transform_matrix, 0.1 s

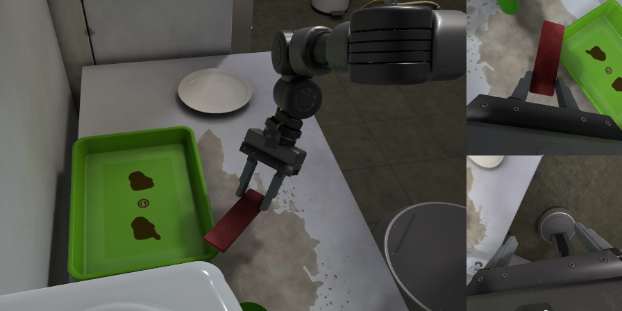R 447 89 1129, 0 0 -100, 0 -100 0, 110. L 449 602 837, 2 58 -81, 100 -3 0, 45. Camera 181 1109 1521, 38 -60 -71, -83 -56 3
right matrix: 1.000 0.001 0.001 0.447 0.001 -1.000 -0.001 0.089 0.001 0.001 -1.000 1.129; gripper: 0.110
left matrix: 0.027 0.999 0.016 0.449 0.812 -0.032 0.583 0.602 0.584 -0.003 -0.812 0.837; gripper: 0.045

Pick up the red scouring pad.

right matrix: 1.000 0.001 0.000 0.448 0.001 -1.000 0.000 0.090 0.000 0.000 -1.000 1.129
left matrix: 0.136 0.985 0.103 0.494 0.798 -0.171 0.578 0.627 0.587 0.004 -0.809 0.843; gripper: 0.036
